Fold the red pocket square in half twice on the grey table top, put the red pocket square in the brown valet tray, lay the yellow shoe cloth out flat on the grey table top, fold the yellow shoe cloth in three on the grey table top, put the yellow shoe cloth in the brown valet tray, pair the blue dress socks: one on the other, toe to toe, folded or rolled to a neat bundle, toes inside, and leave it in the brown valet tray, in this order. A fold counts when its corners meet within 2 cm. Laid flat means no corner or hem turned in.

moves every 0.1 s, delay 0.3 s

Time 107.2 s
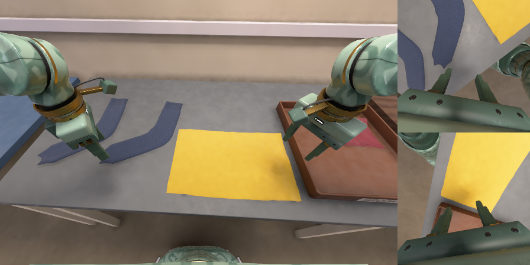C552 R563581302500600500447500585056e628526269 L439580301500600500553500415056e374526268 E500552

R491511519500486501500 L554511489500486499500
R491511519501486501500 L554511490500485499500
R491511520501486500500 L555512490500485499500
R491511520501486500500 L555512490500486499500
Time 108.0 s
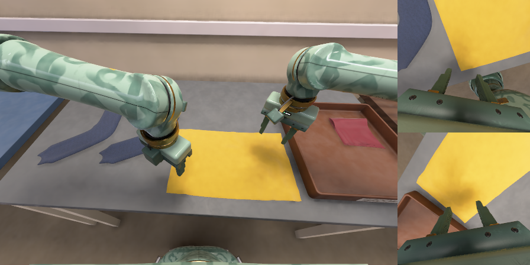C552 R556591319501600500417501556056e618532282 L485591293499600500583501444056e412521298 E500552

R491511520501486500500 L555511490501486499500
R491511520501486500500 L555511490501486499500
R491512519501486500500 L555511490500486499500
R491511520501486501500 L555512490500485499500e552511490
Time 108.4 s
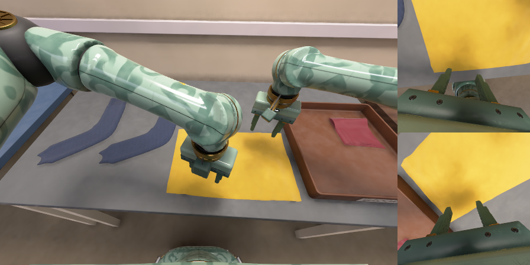C552 R552596328500600499407500537056e612537287 L508596289499600500593501463056e437522304 E500552

R491511520500486501500 L554512490501485499500e551513486
R492510518500487500500 L551510490501487498500
R494506512501492500500 L533506494501492498500
R497502504501497500500 L512502498
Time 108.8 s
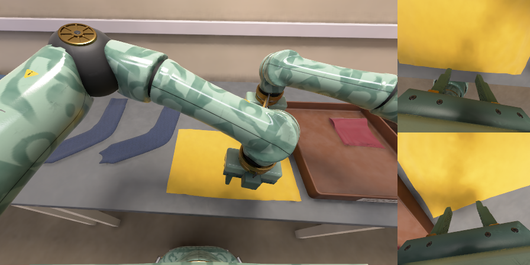C552 R548601337500600499401500517056e606542292 L531601286499600499599501484056e461525302 E500552

L501500500500499499500
hold
hold
hold
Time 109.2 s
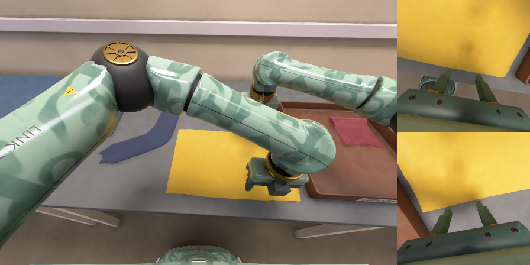C552 R546604341500600499400500506056e601545294 L542603284500600500600500493056e475528297 E500552

L500499499
R500499501 L500499500
R499499501
hold
hold
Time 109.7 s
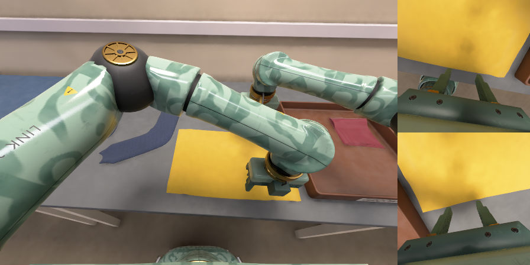C552 R546604341500600500400500507056e601545294 L542603284500600500600500494056e474528297 E500552

R500499500
hold
R501511496 L501511502
R503531489 L504531507
R503540487 L505540507e504539498
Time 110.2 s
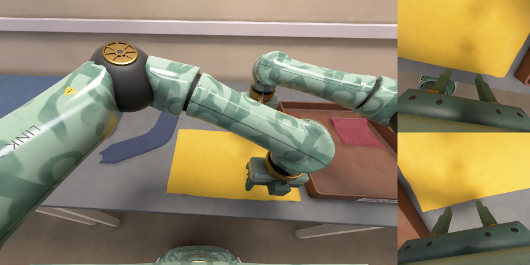C552 R546604341500600500400500507056e601545294 L542603284500600500600500494056e474528297 E500552

R502533492 L504533504e501536498
R500519497 L500520501e500521499
R500507499
L499505500
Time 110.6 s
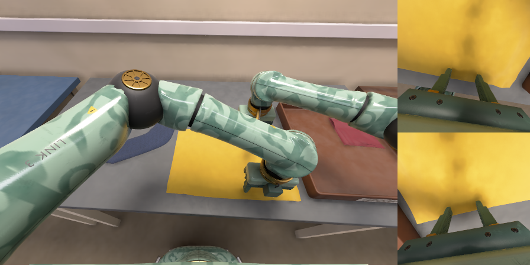C552 R547616338500600499400500507056e602551292 L544616286500600499600500494056e476537296 E500552

R500505499499499500490 L499505500500500500490
R500505499499499500490 L499505500500500500490
R501505499500500500494 L500505500500500500496
hold
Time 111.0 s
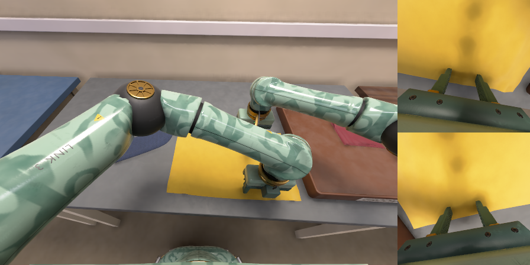C552 R547618338500600500400500507056e602553292 L544618287500600500600500494051e476542297 E500552

R501505499499500500500
hold
R501506499499500500490 L499505500500500500490
R501506499499500500490 L499506501500500500490
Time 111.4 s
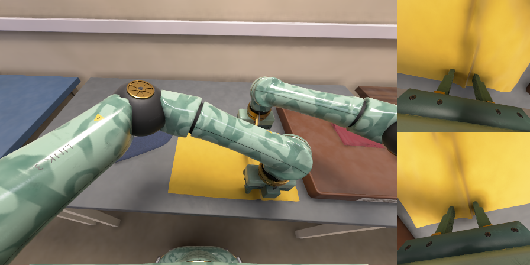C552 R547618338500600501400500506042e603553292 L544618287500600500600500494042e476542297 E500552

R501506499499500500490 L499506501500499500490
R501506499499500500490 L499505501500499500490
R501506499499500500490 L500505500500500500490
R500506499499500500490 L500506500500500500490
